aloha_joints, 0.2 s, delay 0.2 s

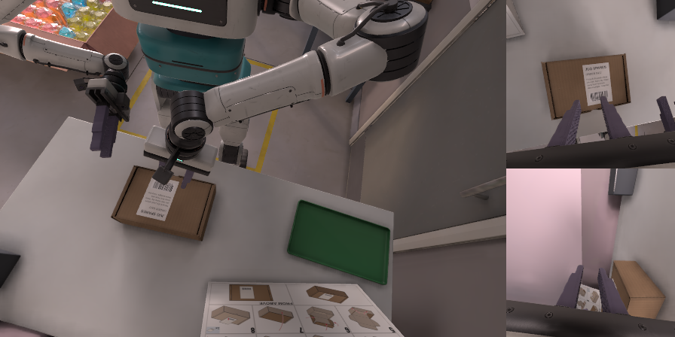R joints 44 57 -117 137 112 89 -156, 387 -168 961, 99 17 -4, -6 12 -99, 30. L joints 114 24 -118 106 -73 53 69, 440 24 967, 8 -25 -97, -8 -97 24, 40. Torso joints 390. Base. Camera 643 170 1548, -41 6 -91, -11 99 12
[1.988, 0.419, -2.060, 1.848, -1.271, 0.922, 1.205, 0.31, 0.762, 0.990, -2.046, 2.397, 1.963, 1.554, -2.726, 0.24, 0.390, 0.000, 0.000, 0.000]

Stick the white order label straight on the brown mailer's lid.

done
